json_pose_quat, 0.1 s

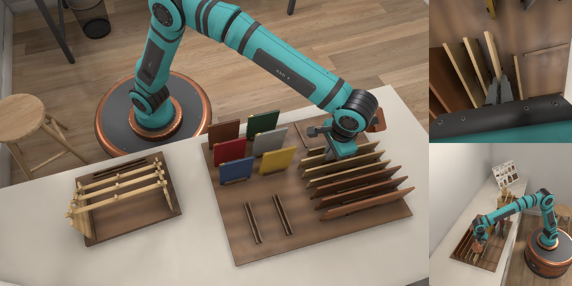R 748 358 65, 0 0 -100, -97 23 0, 5. Base. Camera 998 -154 930, -45 23 -86, 47 88 -1
{"arm": {"position": [0.748, 0.358, 0.065], "rotation": [0.000, -0.622, 0.783, -0.002], "gripper": 0.005}, "base": [0.000, 0.000, 0.000]}

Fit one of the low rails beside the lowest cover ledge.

{"arm": {"position": [0.748, 0.358, 0.108], "rotation": [0.002, -0.621, 0.784, -0.002], "gripper": 0.000}}
